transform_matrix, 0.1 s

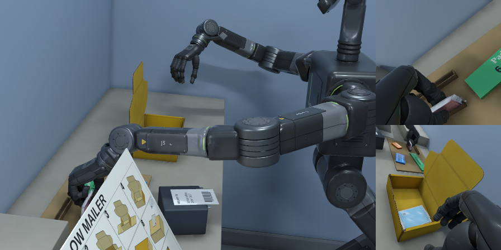R 491 -317 1023, -1 24 -97, 66 73 17, 39, tips 15 20 125, 21 74 125, 4 74 125, -12 75 121, -28 77 109. L 685 341 865, -1 -2 -100, -100 1 1, 4, tips 15 -35 124, 24 -53 127, 6 -54 125, -10 -40 64, -21 -39 58. Base. Camera 404 1346 1502, 4 -93 -37, -99 -7 8
right matrix: -0.752 0.659 -0.015 0.491 0.637 0.732 0.241 -0.317 0.170 0.172 -0.970 1.023; gripper: 0.039; thumb: 0.015 0.020 0.125; index: 0.021 0.074 0.125; middle: 0.004 0.074 0.125; ring: -0.012 0.075 0.121; little: -0.028 0.077 0.109
left matrix: -0.008 -1.000 -0.009 0.685 -1.000 0.008 -0.017 0.341 0.017 0.008 -1.000 0.865; gripper: 0.004; thumb: 0.015 -0.035 0.124; index: 0.024 -0.053 0.127; middle: 0.006 -0.054 0.125; ring: -0.010 -0.040 0.064; little: -0.021 -0.039 0.058
base: 0.000 0.000 0.000

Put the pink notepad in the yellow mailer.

right gripper: 0.040; ring: -0.012 0.076 0.121; little: -0.028 0.078 0.109
left matrix: -0.009 -1.000 -0.009 0.685 -1.000 0.009 -0.017 0.341 0.017 0.009 -1.000 0.866; gripper: 0.000; thumb: 0.017 -0.052 0.118; index: 0.022 -0.042 0.123; middle: 0.006 -0.049 0.122; ring: -0.010 -0.040 0.061; little: -0.020 -0.040 0.055
